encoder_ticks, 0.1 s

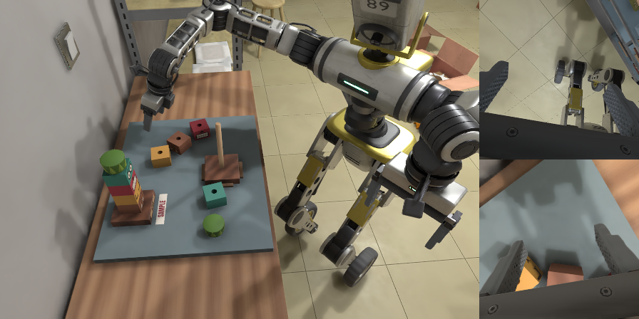R joints 121 60 -121 92 -95 84 87, 497 -419 107, 18 -29 -94, -85 -52 0, 78. L joints -21 132 37 104 -51 88 -145, 385 285 231, 0 0 -100, 0 -100 0, 110. Torso joints 333. Camera 812 348 742, -44 -53 -73, -75 66 -2
3420,2732,668,3091,964,3008,3042,78,1811,3547,2464,3234,1473,3054,394,110,333

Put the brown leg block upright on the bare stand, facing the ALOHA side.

3422,2764,684,3140,954,2971,2904,78,1811,3547,2464,3234,1473,3054,394,110,333
